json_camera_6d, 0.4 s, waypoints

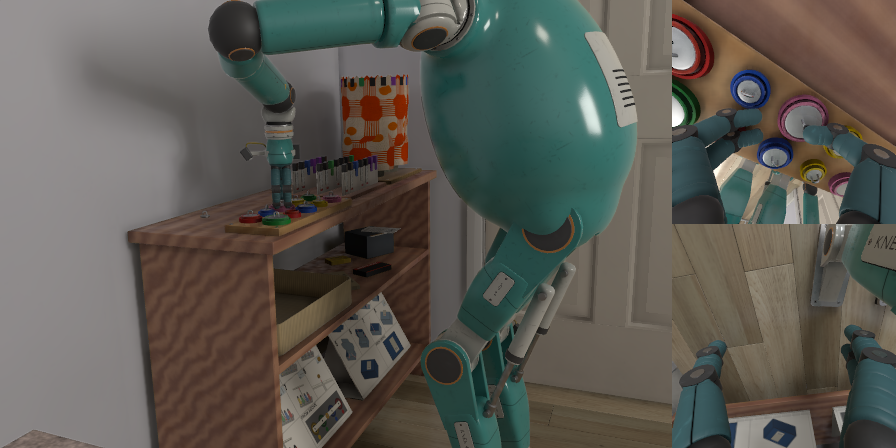R 402 374 1721, 3 98 20, -51 18 -84, 126, tips 0 -75 146, 12 74 147, -12 74 147. L -116 -40 1417, 2 97 24, -9 -24 97, 39, tips 0 27 122, 12 -29 131, -12 -29 131. Base. Camera 995, -3 -98 -20
{"right": {"position": [0.402, 0.374, 1.721], "rotation": [0.857, 0.074, -0.510, -0.515, 0.184, -0.837], "gripper": 0.126, "thumb": [0.000, -0.075, 0.146], "index": [0.012, 0.074, 0.147], "middle": [-0.012, 0.074, 0.147]}, "left": {"position": [-0.116, -0.040, 1.417], "rotation": [-0.996, 0.042, -0.081, -0.089, -0.238, 0.967], "gripper": 0.039, "thumb": [0.000, 0.027, 0.122], "index": [0.012, -0.029, 0.131], "middle": [-0.012, -0.029, 0.131]}, "base": [0.000, 0.000, 0.000]}

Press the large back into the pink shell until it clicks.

{"right": {"position": [0.401, 0.374, 1.721], "rotation": [0.857, 0.074, -0.510, -0.515, 0.185, -0.837], "gripper": 0.126, "thumb": [0.000, -0.075, 0.146], "index": [0.012, 0.074, 0.147], "middle": [-0.012, 0.074, 0.147]}, "left": {"position": [-0.116, -0.043, 1.409], "rotation": [-0.995, 0.052, -0.083, -0.092, -0.202, 0.975], "gripper": 0.045, "thumb": [0.000, 0.033, 0.135], "index": [0.012, -0.029, 0.131], "middle": [-0.012, -0.029, 0.131]}, "base": [0.000, 0.000, 0.001]}
